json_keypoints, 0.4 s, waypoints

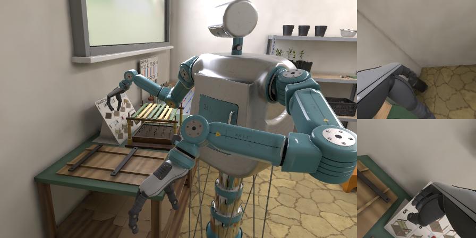R 220 -725 1039, -1 2 -100, 69 -72 -2, 21, tips 15 29 125, 21 65 126, 4 65 126. L 515 211 1052, 0 0 -100, -100 0 0, 96, tips 15 12 123, 21 -106 124, 4 -106 125. Base. Camera 770 628 1456, -57 -76 -32, -80 60 3
{"right": {"points": [221.3, -727.7, 1158.8, 206.3, -710.5, 1039.3, 234.6, -740.0, 1038.5], "thumb": [14.7, 28.9, 124.8], "index": [21.4, 64.9, 125.8], "middle": [4.4, 64.6, 125.6]}, "left": {"points": [514.7, 211.0, 1171.9, 456.7, 211.1, 1051.9, 572.7, 211.1, 1051.9], "thumb": [15.2, 12.0, 123.1], "index": [21.2, -105.7, 124.2], "middle": [4.1, -106.2, 125.3]}, "base": [0.0, 0.0, 0.000]}

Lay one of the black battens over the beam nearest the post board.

{"right": {"points": [339.5, -676.9, 1072.1, 326.0, -661.3, 952.1, 353.9, -691.2, 952.0], "middle": [4.5, 64.7, 125.7]}, "left": {"points": [514.8, 211.3, 1171.9, 456.8, 211.2, 1051.9, 572.8, 211.3, 1051.9]}}
